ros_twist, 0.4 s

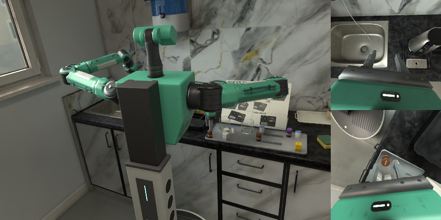R 390 -153 86, 1 0 -100, 82 57 0, 46. L 581 432 345, 59 -1 -81, -22 -96 -15, 56. Base. Camera -943 -517 804, 83 40 -39, 40 -91 -10

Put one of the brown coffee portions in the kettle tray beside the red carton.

right_twist: {linear: {x: 0.001, y: -0.004, z: -0.070}, angular: {x: 0.00, y: 0.00, z: -0.02}}
right_gripper: {position: 0.046}
left_twist: {linear: {x: 0.000, y: 0.000, z: 0.000}, angular: {x: 0.00, y: 0.00, z: 0.00}}
left_gripper: {position: 0.056}
cmd_vel: {linear: {x: 0.000, y: 0.000}, angular: {z: 0.000}}
